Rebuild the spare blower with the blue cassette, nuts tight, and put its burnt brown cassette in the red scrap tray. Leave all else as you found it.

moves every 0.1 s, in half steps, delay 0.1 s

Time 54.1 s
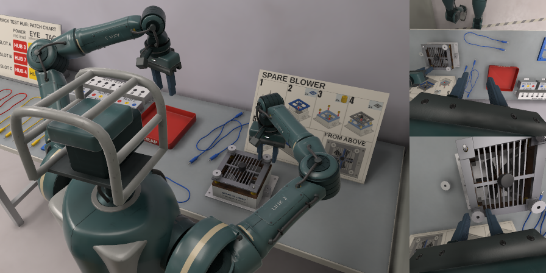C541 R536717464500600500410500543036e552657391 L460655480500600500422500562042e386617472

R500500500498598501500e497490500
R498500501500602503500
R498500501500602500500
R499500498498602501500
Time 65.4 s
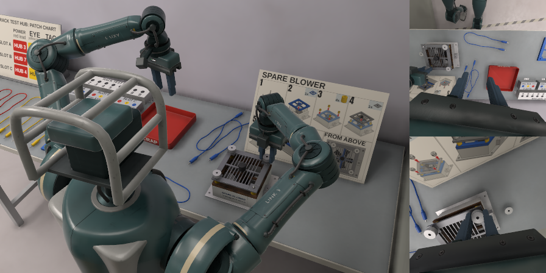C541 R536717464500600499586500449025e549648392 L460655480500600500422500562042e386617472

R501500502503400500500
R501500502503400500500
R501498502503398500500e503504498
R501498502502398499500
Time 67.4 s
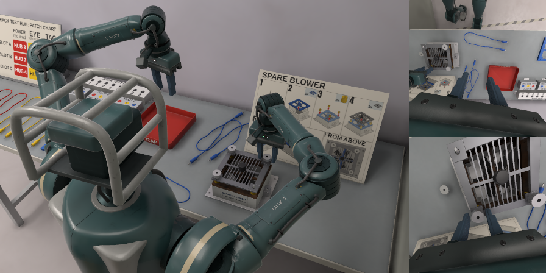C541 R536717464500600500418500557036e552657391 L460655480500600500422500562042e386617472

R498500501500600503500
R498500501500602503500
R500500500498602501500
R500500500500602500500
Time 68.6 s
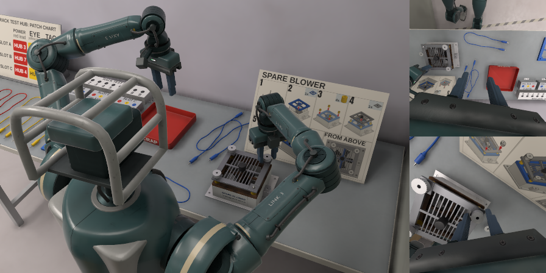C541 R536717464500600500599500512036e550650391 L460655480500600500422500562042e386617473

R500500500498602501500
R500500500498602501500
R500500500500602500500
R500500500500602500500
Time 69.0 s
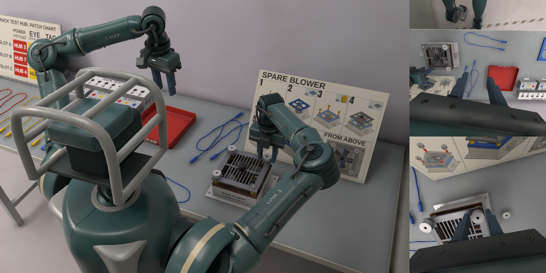C541 R536716464500600500579500438036e549648392 L460655480500600500422500562042e386617473

R500500500498600501500e491482501
R500500500498600501500
R500500500500602500500
R500500500500600500500
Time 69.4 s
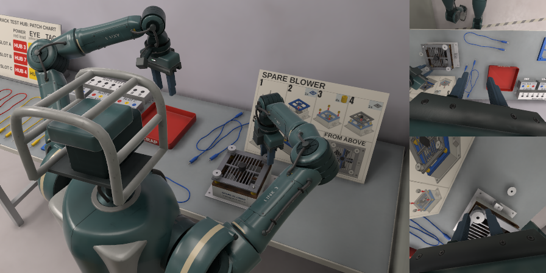C541 R536717464500600500513500401036e547645392 L460655480500600500422500562042e386617472

R500500500498600501500
R500500500498602501500
R500500500500602500500
R500500500500600500500
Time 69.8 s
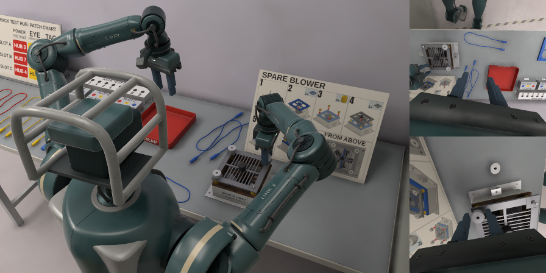C541 R536716464500600500440500420036e546642393 L460655480500600500422500562042e386617472

R500500500500596503485
R500500500500562500500
R502500499500526500500
hold
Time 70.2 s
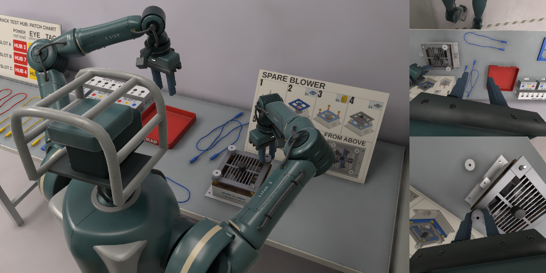C541 R535716464500600500410500456026e544640393 L460655480500600500422500562042e386617472

hold
R500500500500456500492
R500500500500414500500
R500500500502400499500
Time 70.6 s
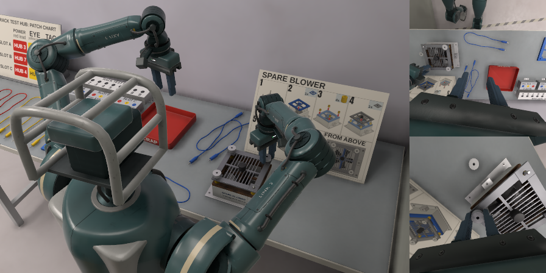C541 R535717464500600500428500431026e546641393 L460655480500600500422500562042e386617472

R500500500502400499500e506508498
R501500502502398499500
R501500502502398499500
R501498502502398499500
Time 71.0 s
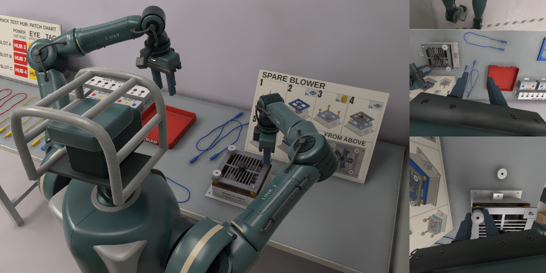C541 R535717464500600500497500400026e547644392 L460655480500600500422500562042e386617472

R501498502502400499500
R501498502502398499500
R501498502503398500500
R501498502503400500500
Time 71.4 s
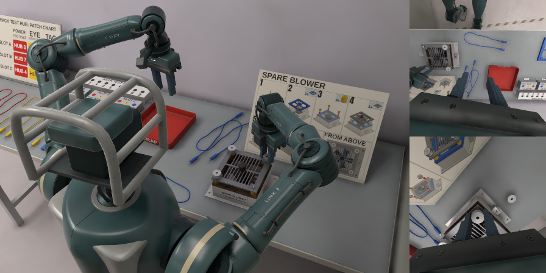C541 R536717464500600499568500427026e549648392 L460655480500600500422500562042e386617472

R501498502504400499500
R501498502503400500500
R500498500502398499500e502502499
R500498500502398499500
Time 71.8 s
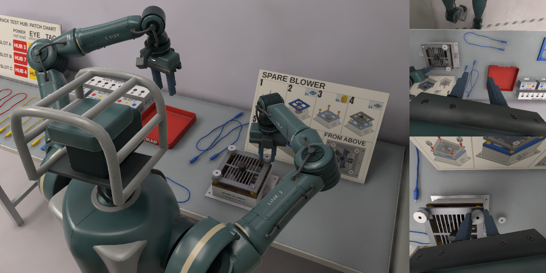C541 R536716464500600500600500495026e550650392 L460655480500600500422500562042e386617472

R500498500502398499500
R501498502502400499500
R501498502502400499500
R501498502502398499500
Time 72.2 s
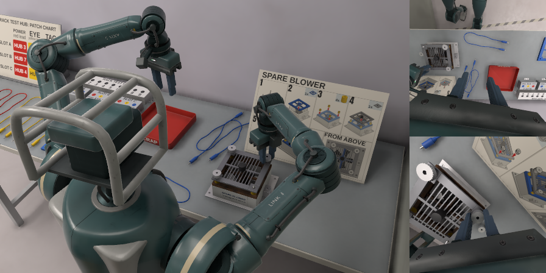C541 R536716464500600500575500566026e551652392 L460655480500600500422500562042e386617472

R501496502502398499500
R501496502502400499500
R501496502502400499500
R501496502502398499500e500500500
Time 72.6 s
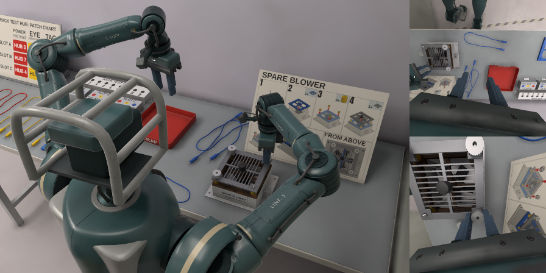C541 R536716464500600499507501600026e551655392 L460655480500600500422500562042e386617472

R501496502502398499500
R501494502502398499500
R500494500502398499500
R500500500502398499500
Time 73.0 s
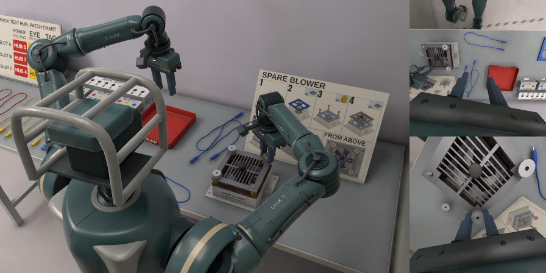C541 R536716464500600500435500576026e551656391 L460655480500600500422500562042e386617472

R500500500502406499500
R500500500500442500500
hold
R500500500500498500500
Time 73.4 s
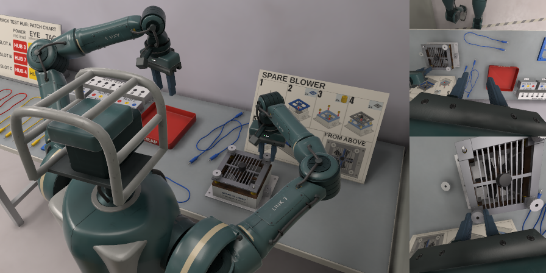C541 R536716464500600500408500540026e552657391 L460655480500600500422500562042e386617472

hold
R500496500
R500480500
R503462500500508500500
R513462501500538500500
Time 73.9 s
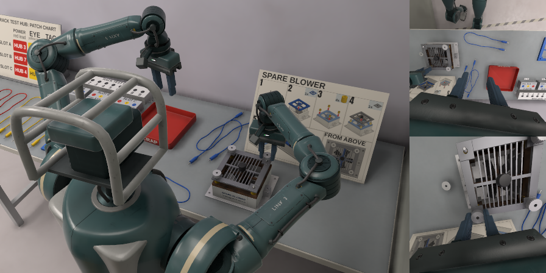C541 R536713464500600500409500541026e552655391 L460655480500600500422500562042e386617473

R523472498498568501500e498476497
R530492498498584501500
R532506499500592500500
R532514499500594500500
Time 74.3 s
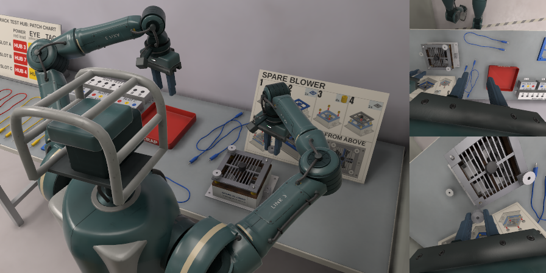C541 R540708464500600500435500576026e551652390 L460655480500600500422500562042e386617473

R533512498500594500500
R532512499500594500500
R533514501501594502500
R533518501501594502500
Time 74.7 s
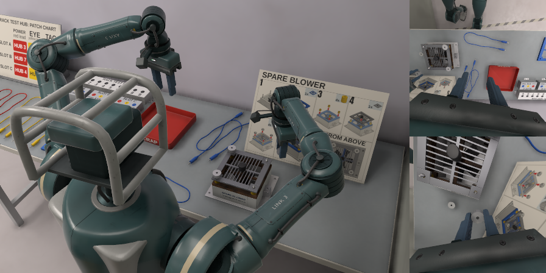C541 R548711464500600500510500600026e553653389 L460655480500600500422500562042e386617472

R533524498500594500500
R530536498498594501500
R532548499501590502500e503514500
R527570500500578500500
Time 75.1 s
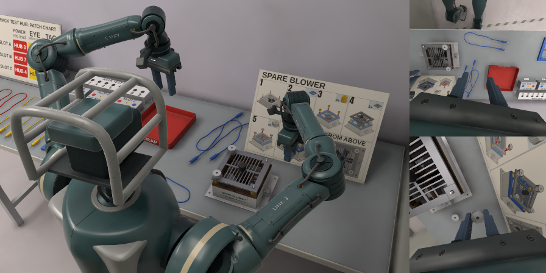C541 R555718464500600500573500568026e553656389 L460655480500600500422500562042e386617472

R523584501500564500500
R513578501500540500500
R504558499500516500500
R500542500
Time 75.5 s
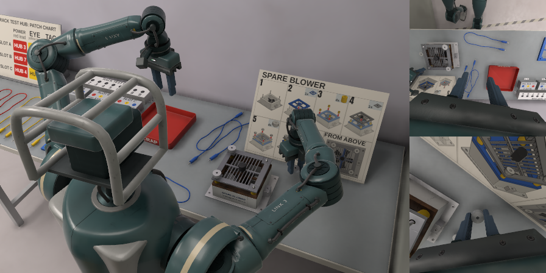C541 R559734464500600500594500534026e553664391 L460655480500600500422500562042e386617472

R500530500500500500517
R500516500500500500500
hold
hold
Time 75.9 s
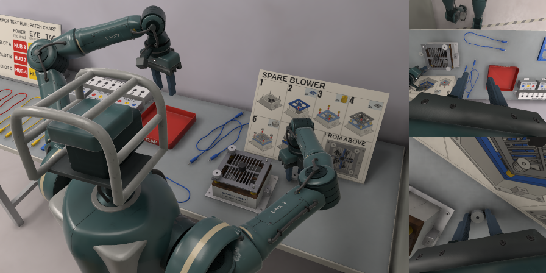C541 R559740463500600500594500534038e553666391 L460655480500600500422500562042e386617472

hold
hold
R500476500500504500500
R500450500500512500500
R497426500500540500500
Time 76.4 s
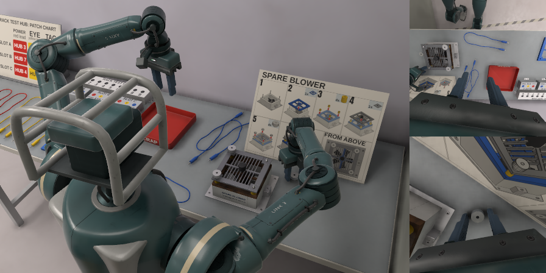C541 R559736464500600500595500531043e553663391 L460655480500600500422500562042e386617472

R493414500500568500500
R485412503498584501500
R475420506498590501500
R461432511498592501500
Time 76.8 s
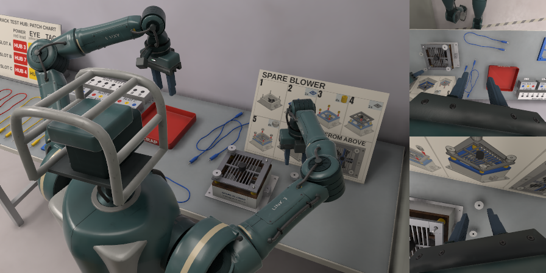C541 R557718464500600500598500479043e552653390 L460655480500600500422500562042e386617472

R447444516500592503500e478458514
R435458519500592500500e473460517
R424470520498592501500e469468522
R413484523498592501500
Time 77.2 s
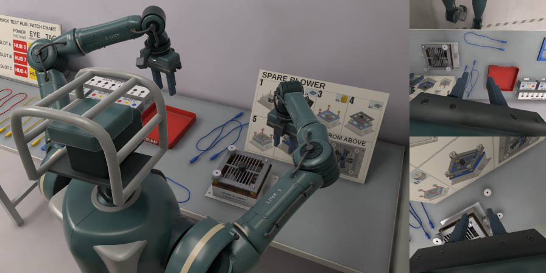C541 R544706468500600500561500421043e546645394 L460655480500600500422500562042e386617473

R407492525498590501500
R401496527498586501500
R403502526500586500500
R407510525500590500500
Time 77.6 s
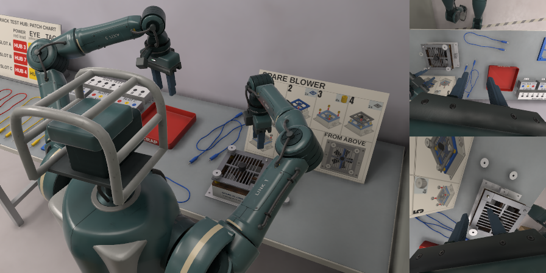C541 R523705474500600500498500400043e536641402 L460655480500600500422500562042e386617473

R418518522500588503500
R447534516500574503500
R476548508500556500500
R492548503500532500500
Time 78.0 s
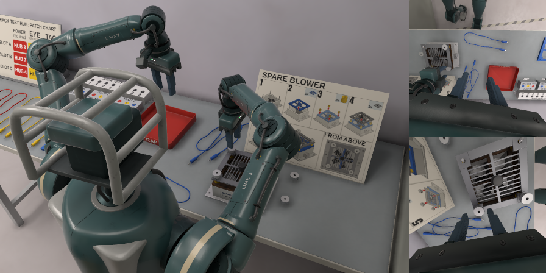C541 R509710478500600500441500419043e528642407 L460655480500600500422500562042e386617473

R497538500
R500520500
R502506499
hold
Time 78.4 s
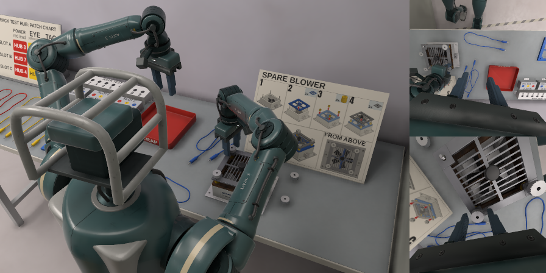C541 R508717478500600500434500425043e529644408 L460655480500600500422500562042e386617473

hold
R500500500500500500488
R500502500500500500473
hold
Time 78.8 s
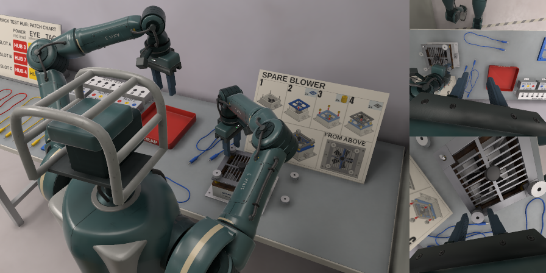C541 R508717478500600500434500425034e529644408 L460655480500600500422500562042e386617473

hold
hold
R500500500500492500500
R500500500500456500500
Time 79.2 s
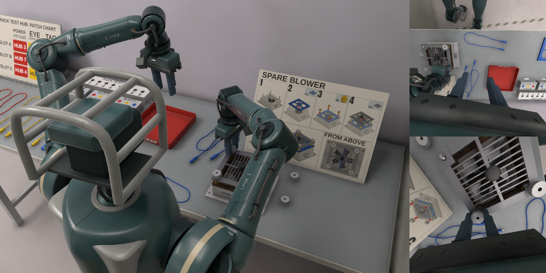C541 R508717478500600500436500423025e529645408 L460655480500600500422500562042e386617473

R500498500500416500500
R500498500502398499500
R500498500503396500500
R500498500500396500500
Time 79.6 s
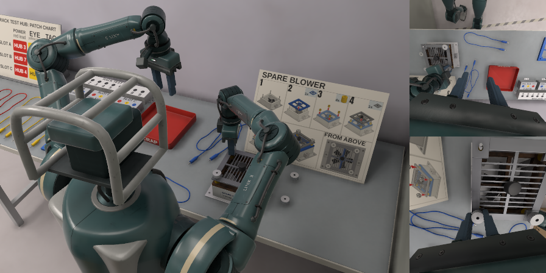C541 R508717478500600500501500400024e531648408 L460655480500600500422500562042e386617473

R500498500502396499500
R500498500503394500500
R500498500503396500500e504504499
R500498500503396500500
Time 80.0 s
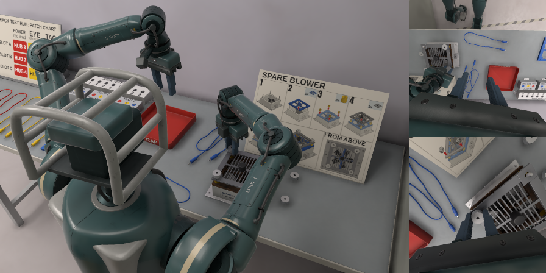C541 R508717478500600500572500431024e532650408 L460655480500600500422500562042e386617473

R500498500503394500500
R500498500502396499500
R500498500502396499500
R500498500502396499500
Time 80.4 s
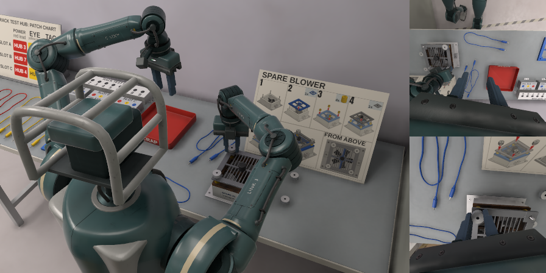C541 R508717478500600500600500504024e533653408 L460655480500600500422500562042e386617472

R500498500502396499500
R500498500502396499500
R502498499502396499500
R502498499502396499500
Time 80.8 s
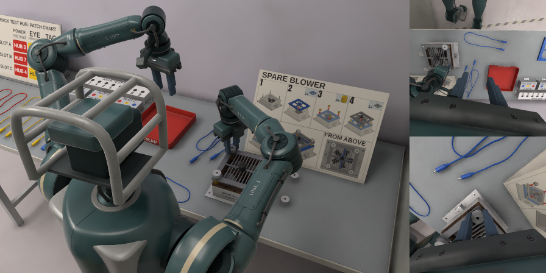C541 R508717478500600499567500574024e533655408 L460655480500600500422500562042e386617472

R502498499502396499500
R500498500502396499500
R500498500502396499500
R501498502502396499500
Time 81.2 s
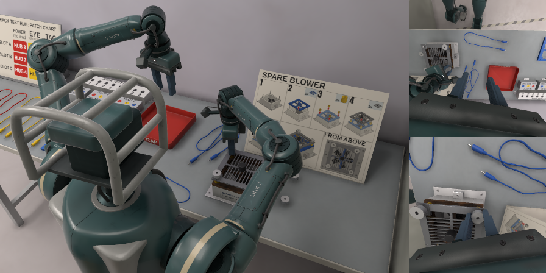C541 R508717478500600499494501600024e534657408 L460655480500600500422500562042e386617472

R503498500503394500500e503498498
R501498502503396500500
R501498502502396499500
R501498502503396500500
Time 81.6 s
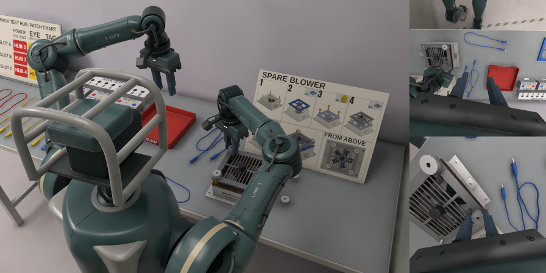C541 R508717478500600499425501566024e534658408 L460655480500600500422500562042e386617472

R501498502503402500511
R501498502503436500500
R500500500502480499500
R499502498500536500500
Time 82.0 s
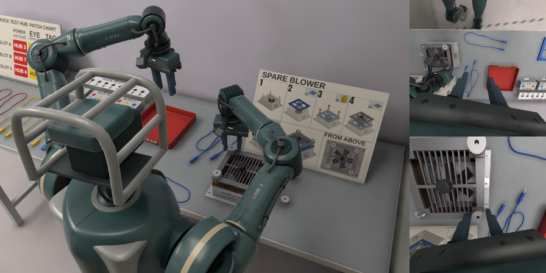C541 R508717478500600500403500523035e534659408 L460655480500600500422500562042e386617472

R499500498500580500500
R500500500500598500500
R500500500498600501500
R500500500500602503500
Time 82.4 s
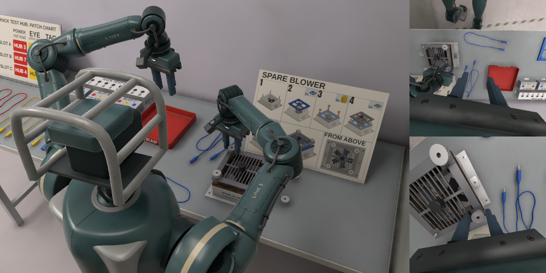C541 R508717478500600500440501580035e534658408 L460655480500600500422500562042e386617472

R500500500500600500500
R500500500500602500500
R498500501498602501500e496490501
R500500500498602501500
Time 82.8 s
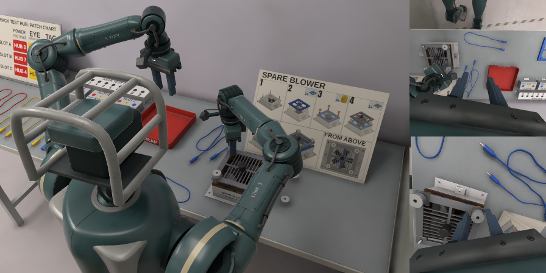C541 R508717478500600500513500599035e534656408 L460655480500600500422500562042e386617472

R500500500500600500500
R500500500500600500500
R500500500500602503500
R500500500501602502500
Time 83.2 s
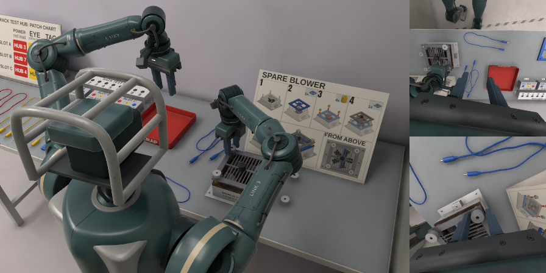C541 R508717478500600500578500562035e533655408 L460655480500600500422500562042e386617472

R500500500500602500500
R500500500498600501500
R500500500498602501500e494484499
R500500500498602501500
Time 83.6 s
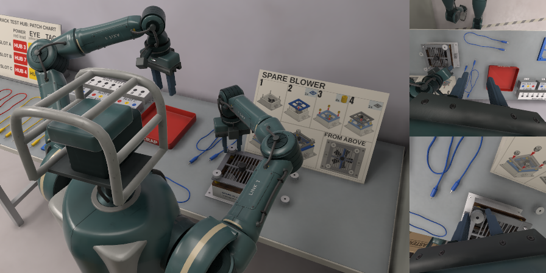C541 R508717478500600500599500489035e533652408 L460655480500600500422500562042e386617472

R500500500498602501500
R500500500500600500500
R500500500500600500500
R499500498498602501500
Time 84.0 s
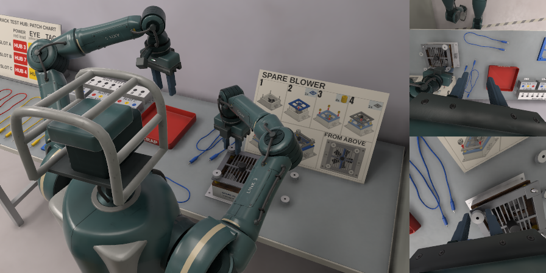C541 R508717478500600501564501423035e532650407 L460655480500600500422500562042e386617472

R500500500498602501500
R500500500498600501500
R500500500498602501500
R500500500498602501500
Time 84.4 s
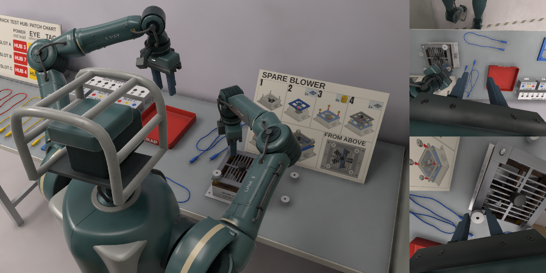C541 R508717478499600500501500400035e531648408 L460655480500600500422500562042e386617472

R500500500500602500500
R500500500499600498500
R500500500498594501485e485482503
R500500500500562500500
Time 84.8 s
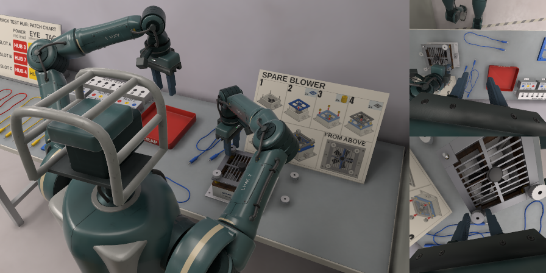C541 R508717478500600500431500427035e529645408 L460655480500600500422500562042e386617472

R500500500500526500500
R500500500
hold
R500500500500500500492
hold
R500500500500492500500
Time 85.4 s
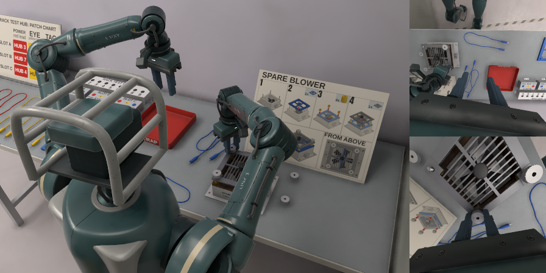C541 R508717478500600500418500443026e528643408 L460655480500600500422500562042e386617472

R500500500500456500500
R500500500500420500500
R500498500500404500500
R500498500502398499500
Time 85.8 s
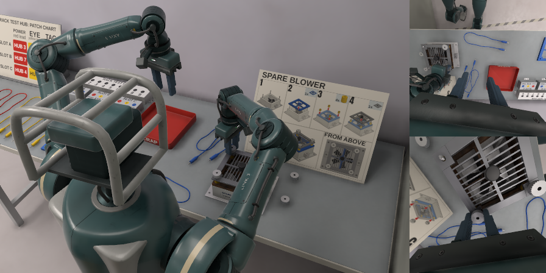C541 R508717478500600500448500415026e529645408 L460655480500600500422500562042e386617472

R500498500502398499500
R500498500502398499500
R500498500502398499500
R500498500503398500500
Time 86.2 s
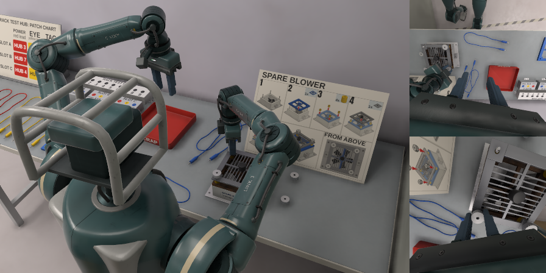C541 R508717478500600500523500403026e531649408 L460655480500600500422500562042e386617472

R500498500503400500500
R500498500503400500500
R500498500502398499500
R500498500502398499500
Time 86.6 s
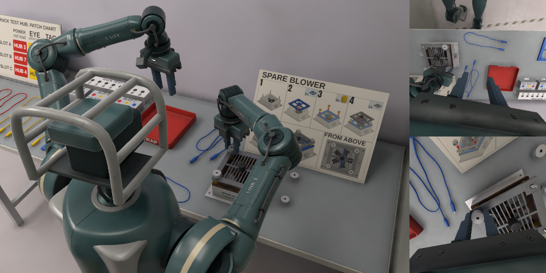C541 R508717478500600500585500447026e532652408 L460655480500600500422500562042e386617472

R500498500500400500500
R500498500500400500500
R500498500502398499500e503502498
R500498500503398500500
